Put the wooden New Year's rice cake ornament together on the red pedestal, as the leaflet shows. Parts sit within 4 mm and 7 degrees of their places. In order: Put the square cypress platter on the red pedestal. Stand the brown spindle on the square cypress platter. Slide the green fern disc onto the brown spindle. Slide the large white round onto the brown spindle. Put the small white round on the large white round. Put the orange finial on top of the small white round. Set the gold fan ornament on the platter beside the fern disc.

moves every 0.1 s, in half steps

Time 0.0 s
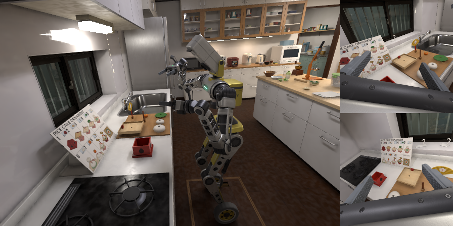C523 R479556582422529444443504582110e522596657 L486578473423507563561538570110e559639450

hold
B500500502
B500500507
B500500515
B500500523
L501500498 B500500531
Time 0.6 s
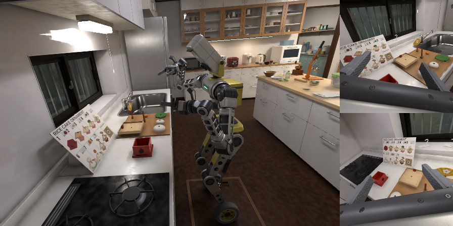C523 R478556577425529441439504579110e518596654 L489578470420507560558538573110e563639449

B500500538
R500500497 B500500545
B500500551
B500500557
L501500498 B500500563
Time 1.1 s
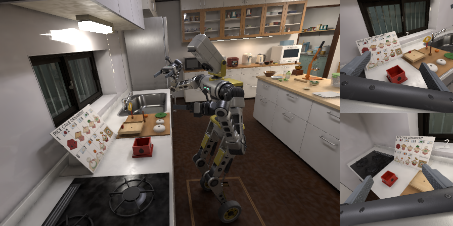C523 R474556558436529429427504568110e500596641 L504578454411507545544538582110e580639447

B500500568
B500500572
B500500576
B500500579
B500500582
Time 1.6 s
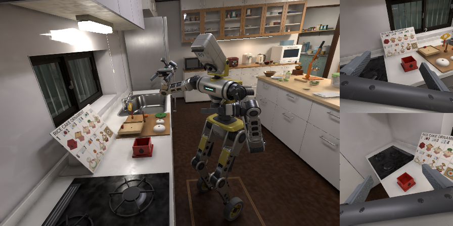C523 R474556528458529414411504545110e477596615 L532578436402507519520538590110e607639450

B500500584
B500500585
B500500585
B500500584
B500500583
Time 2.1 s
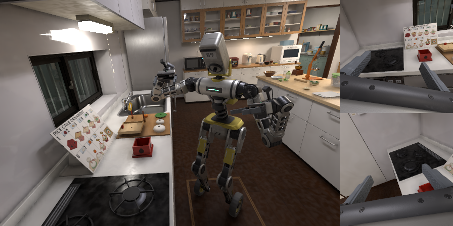C523 R485556495486529405401504515110e460596579 L568578426401507488491538592110e636639462

B500500581
B500500579
B500500576
B500500572
B500500568
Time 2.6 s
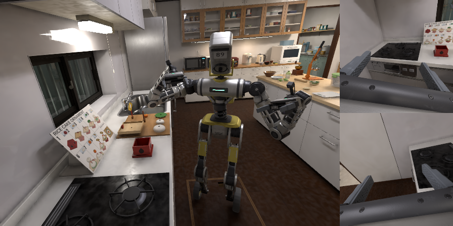C523 R502556472512529405401504489110e456596542 L600578426408507462467538587110e657639481

B500500563
B500500557
B500500550
B500500544
L498500499 B500500537
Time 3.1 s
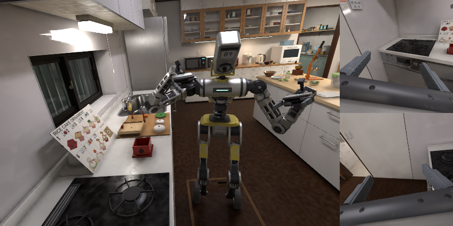C523 R521556455533529410406504466110e459596517 L627578434419507442448538577110e669639498

B500500530
B500500523
R499500502 B500500515
R497500500 L497500500 B500500507
R497500500 B505500502
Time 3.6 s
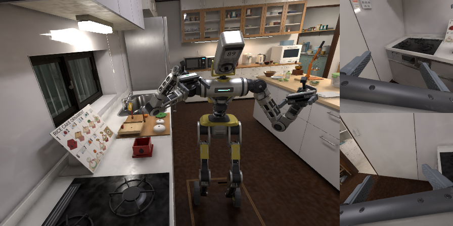C523 R528556451540529413409504459110e462596508 L635578437423507436443538573110e672639504

B516500500
B530500500
B543500500
B553500500
B559500500
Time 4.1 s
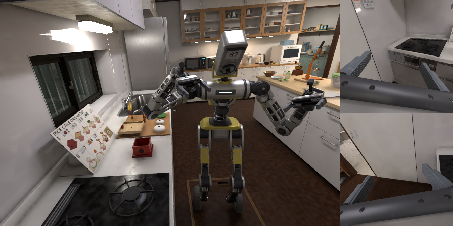C523 R525556434540529413409504459110e460596491 L633578420424507436443538573110e670639487

B562500500
B561500500
B557500499
B549500499
B538500500
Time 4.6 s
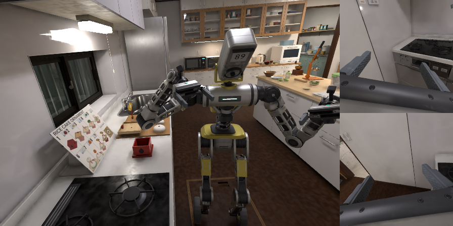C523 R521556402540529413409504460110e455596460 L628578389423508436443537573110e666639456

B525500500
B511500500
B501500497
B498500491
B499500483
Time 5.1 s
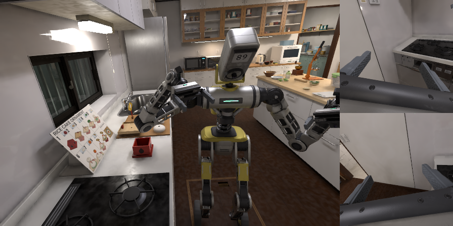C523 R519556397539529413408504461110e454596455 L627578382423507437444538574110e665639449

B500500476
L498500499 B501500469
R499500502 B501500462
L498500499 B501500455
B500500449
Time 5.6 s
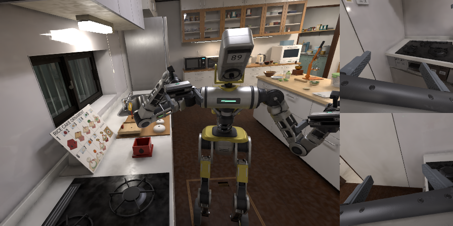C523 R508556405528529408404504472110e451596470 L612578376415507447453538580110e659639438

R499500502 B500500444
B500500439
L498500499 B500500434
R500500500 B500500429
B500500425
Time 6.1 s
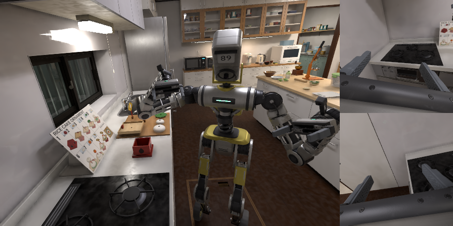C523 R490556423506529405400504495110e449596500 L584578371405507468473538589110e644639420

B500500421
B500500419
B500500417
B500500416
B500500415
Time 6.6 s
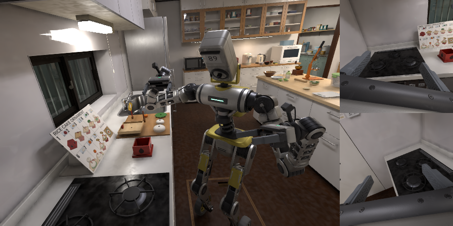C523 R473556452477529407403504526110e458596538 L548578374400507498501537593110e619639403

B500500415
B500500415
B500500416
B500500418
B500500420
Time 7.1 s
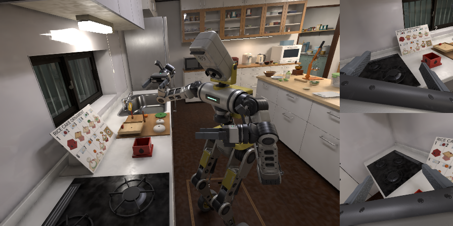C523 R466556486449529419416504554110e478596572 L513578388405507529530538588110e590639394

B500500423
B500500427
B500500431
B500500435
B500500441
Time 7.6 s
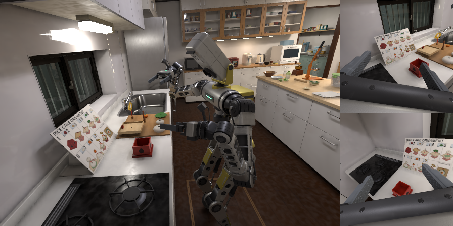C523 R469556515429529436434504575110e503596595 L487578409416507554552538577110e563639393

B500500446
L501500498 B500500452
B500500459
B500500466
L501500498 B500500472
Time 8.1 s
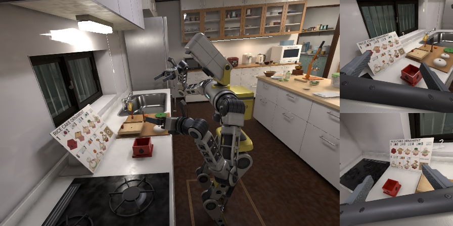C523 R474556533419529449447504585110e522596606 L475578425426507567564538567110e547639397

R498500499 B500500479
B500500486
R500500497 L501500498
hold
hold
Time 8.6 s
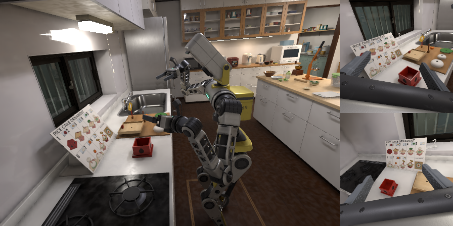C523 R476556537417529452451504587110e526596608 L472578429429507570567538564110e543639398

hold
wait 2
R494502498498500499500
R482506497496502495500
R470510493493502490500
R457516491489502487500e485500487
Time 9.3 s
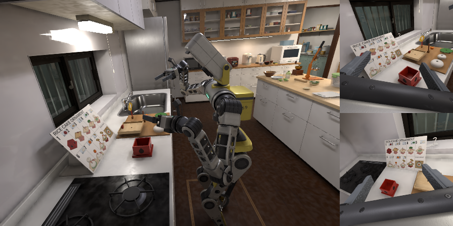C523 R473557536418531452452508587110e525597607 L472578429429507570567538564110e543639398

R443524486487504483500e484500488
R431536483488506479500e477500484
R423548477489508477500e472502480
R415562474490512476500e469502475
R412576471493514475500e467500471
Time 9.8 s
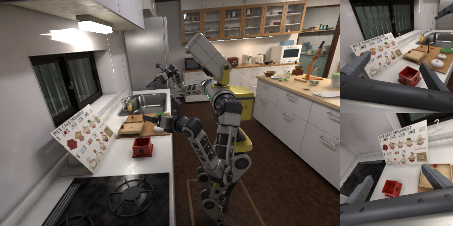C523 R454568531422542454461525589110e518597602 L472578429429507570567538564110e543639398

R412588469498516476500e465500467
R413600470502516477500e466496468
R418612470506518477500e466496465
R426616476511518481500e467496464
R434618482516518484500e470494466
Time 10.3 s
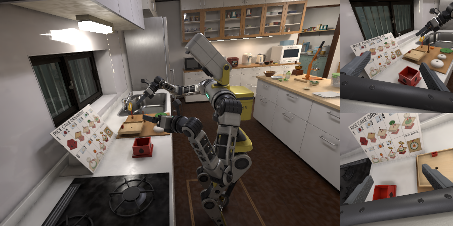C523 R432595523427560467481528594110e509596593 L472578429429507570567538564110e543639398

R443614491518518488500e472492467
R451606499520516492500e475492470
R458594507521514495500e480494473
R465580511521512498500e481492474
R471566513520510500500e485494477
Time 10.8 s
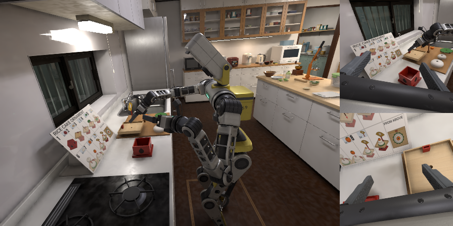C523 R419622523428568490496511599110e503594584 L472578429429507570567538564110e543639398

R478550514517506500500e487494481
R483536513513504502500e491496486
R489522509509504501500e494498491
R495510504504502501500e498498496
R499504502
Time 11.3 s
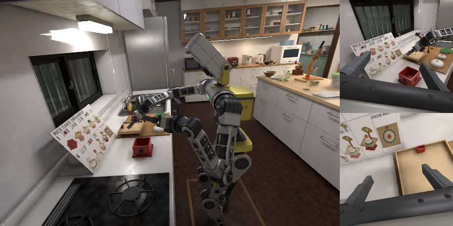C523 R415631525427568500500500600110e501593581 L472578429429507570567538564110e543639398

hold
hold
hold
R494512501500500500475 L492500477500496500500
R489524502500500500460 L485500449500492500500
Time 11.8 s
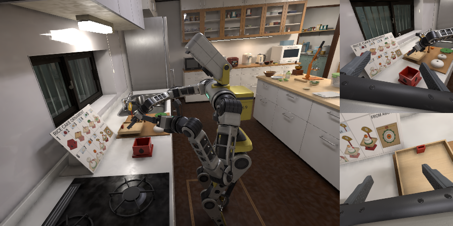C523 R414632526427568500500500600101e501594581 L472578427428507569566538565110e543638398

R486530502500500500460 L478500420500486500500
R486528502500500500464 L477500402500482500500
R486532502 L484500395500478500500
R486534502500500500495 L494500399500476500500e506492485
R489536502 L501500420500480500500
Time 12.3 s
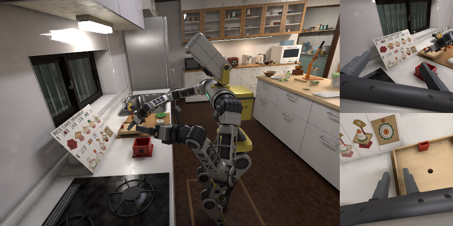C523 R410640526427568500500500600030e500597578 L468578403418507557555537575110e544635393

R492534501 L506500443500484500500
R494524501 L507500466500490500500
R497512500 L506500482500494500500
R500506500
L500500497
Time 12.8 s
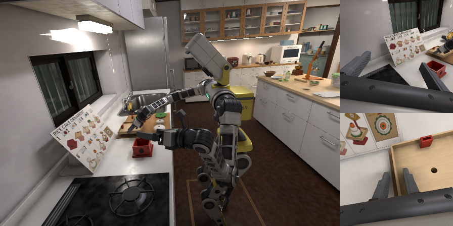C523 R409646526427568500500500600030e500600576 L469578394413507549548537579110e546635392

hold
R500500500500500500470 L500500500
hold
hold
R500500500
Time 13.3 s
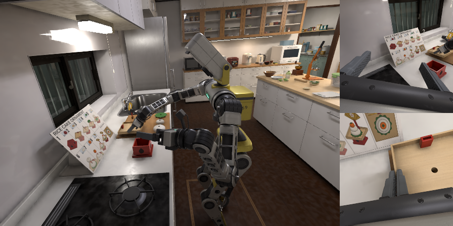C523 R409646526427568500500500600004e500600576 L469578394413507549548537579110e546635392

hold
hold
R502474497
R505448489
R515434462
R527438435
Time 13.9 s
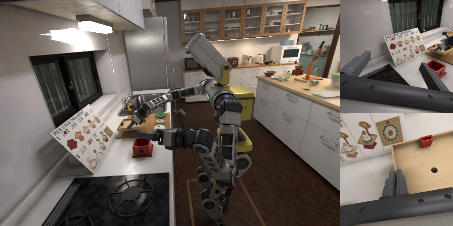C523 R412636521427569500500500600004e499597576 L469578394413507549548537579110e546635392

R534446419e479476465
R536454415e479480458
R539464412e479482450
R539470408
R539478408
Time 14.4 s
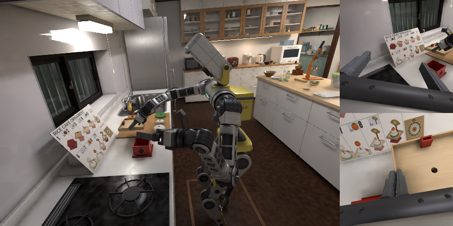C523 R422625498427568500500500600004e494592564 L469578394413507549548537579110e546635392

R541486406
R541490406
R541494406
R542500407e494484422
R542504407e499478423
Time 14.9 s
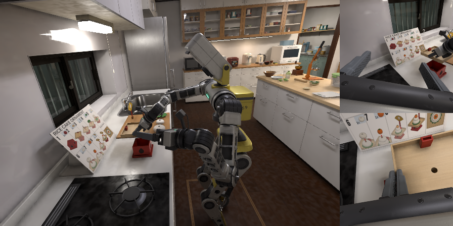C523 R433624473427568500500500600004e492590544 L469578394413507549548537579110e546635392

R539504412e504486422
R534504421e508486427
R527504438e508478444
R519502457
R510502475
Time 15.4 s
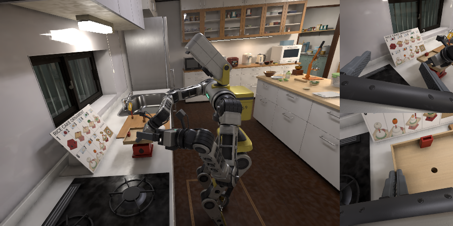C523 R441625456427568500500500600004e494586528 L469578394413507549548537579110e546635392

R508502486
hold
hold
hold
R502516501
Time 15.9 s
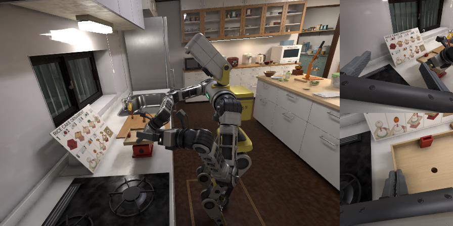C523 R441626455427568500500500600004e494586526 L469578394413507549548537579110e546635392

R503532500
R501536498
R501528498
R503522500
R500514500
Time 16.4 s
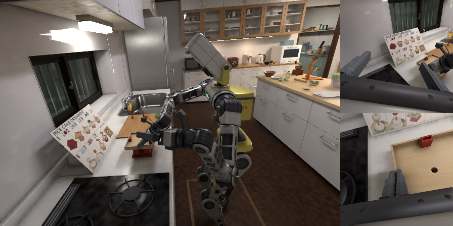C523 R442634455427568500500500600004e495590526 L469578394413507549548537579110e546635392

hold
hold
hold
R501500498500500500518
hold
hold
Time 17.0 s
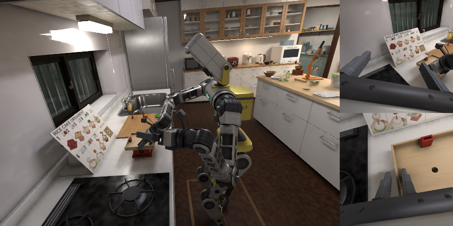C523 R442634454427568500500500600022e495590525 L469578394413507549548537579110e546635392

hold
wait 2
R519482508
R535464520500498500503
R529464548500496500500
R514474579500496500500
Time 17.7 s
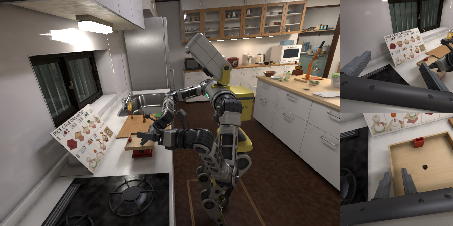C523 R447628459427568499498500600025e493588532 L469578393413507549548537579110e546635392

R500484599501494498500
R494488604501494498503
R493490606500494500500
R493490606500492500500
R494492604501492498500
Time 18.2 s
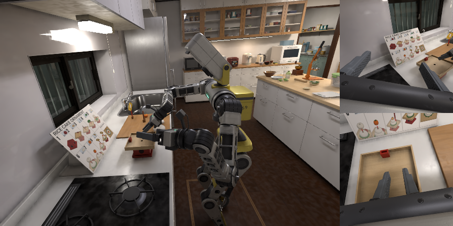C523 R446625487427568494492500600028e493586562 L469578394413507550548537579110e546635392

R494492604501494498504e532484607
R492492603500494500500
R492492603500494500500
R492494603501492498500
R492494603501492498504
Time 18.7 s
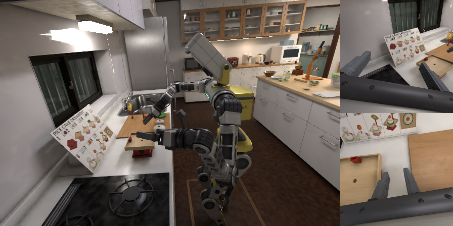C523 R444623512428569490486500599032e504584589 L469578394413507550548537579110e546635392

R494496604500494500500e568490581
R494498604498494499500e572486574
R492498603498492499500e575490567
R492500603500492500500e573492555
R494504604501494498500e573492550
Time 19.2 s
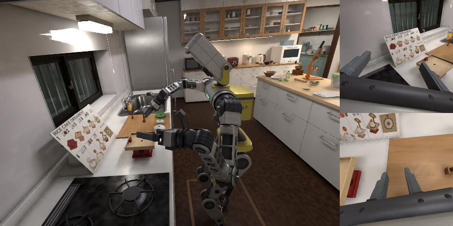C523 R441622542430569484479500598036e523581609 L469578394413507550548537579110e546635392

R494504604501494498503e566492538
R492504603500494500500e563492533
R492506603500492500500
R494512601500492500500
R493510596500494500500
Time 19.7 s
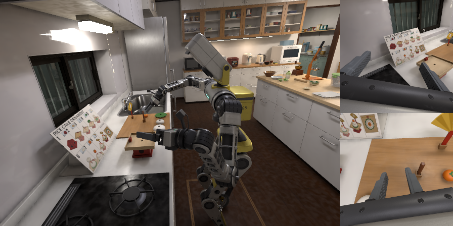C523 R439623567431570480473500596039e539579617 L469578394413507549548537579110e546635392

R497510579501496498500
R497508559501496498500
R498504538500496500500
R498504523
hold
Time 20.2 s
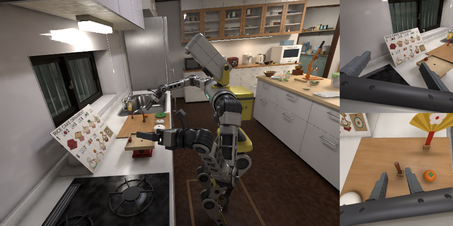C523 R438626584432570477469501595039e544580619 L469578394413507549548537579110e546635392

hold
R500500500
hold
R497502500
R488518496
R479534492502500501500
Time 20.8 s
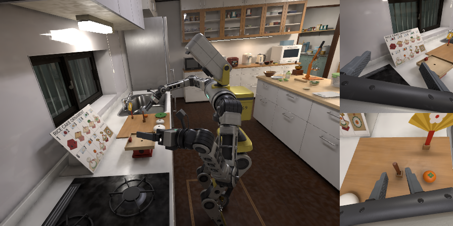C523 R436628584432570478469501595039e543580618 L469578394413507549548537579110e546635392

R470544491
R465542490
R470532491
R479520492
R486510495
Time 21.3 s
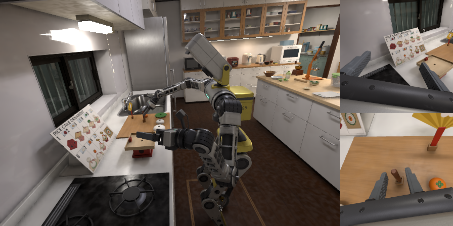C523 R429636582432570478469500595039e534583615 L469578394413507549548537579110e546635392

R492504497
R496502499
hold
hold
R500500500500500500461
hold
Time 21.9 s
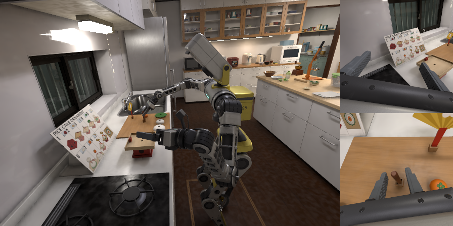C523 R428637581432570478469500595039e533584614 L469578394413507549548537579110e546635392

hold
hold
hold
hold
R502474501
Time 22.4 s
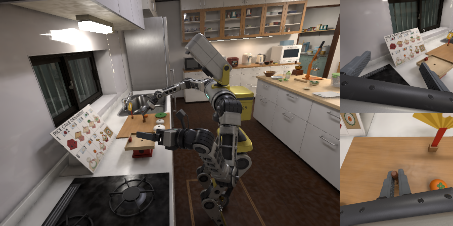C523 R428637581432570478469500595010e533584614 L469578394413507549548537579110e546635392

R502448497
R502434480e499474502
R503436455
R505442427
R509452405
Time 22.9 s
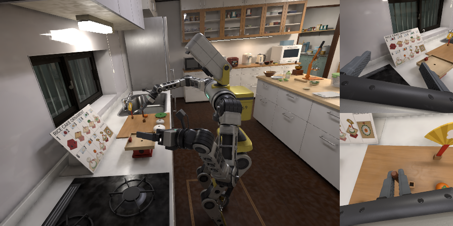C523 R430621570432570478469500595010e532579614 L469578394413507549548537579110e546635392

R512460395
R511466392
R509472391
R511476389e445484463
R512482388
